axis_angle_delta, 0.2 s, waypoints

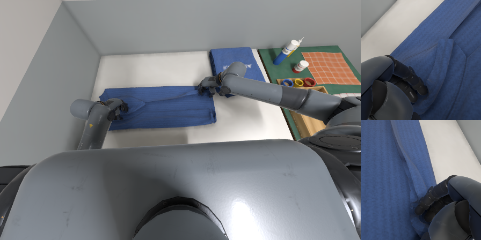R 497 -177 28, -7 -8 -99, 62 78 -11, 40, tips 17 19 124, 26 75 125, 6 76 125, -15 75 121. L 394 293 33, -12 2 -99, -98 18 12, 39, tips 17 -19 124, 26 -75 125, 6 -75 125, -15 -75 121. Base. Head -3 69. Camera 106 -3 631, 36 -2 -93, -6 -100 0

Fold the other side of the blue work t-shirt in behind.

right position: -0.6 -0.4 -0.1; rotation: -0.71 0.05 -0.71 0.7; gripper: 4.0; thumb: 0.0 0.0 0.0; index: 0.0 0.0 0.0; middle: 0.0 -0.1 0.0; ring: 0.0 0.0 0.0
left position: -0.8 0.0 0.0; rotation: -0.25 0.91 0.33 0.8; gripper: 3.9; thumb: 0.0 0.0 0.0; index: 0.0 0.0 0.0; middle: 0.0 0.0 0.0; ring: 0.0 0.0 0.0
base: 0.0 0.0 0.0
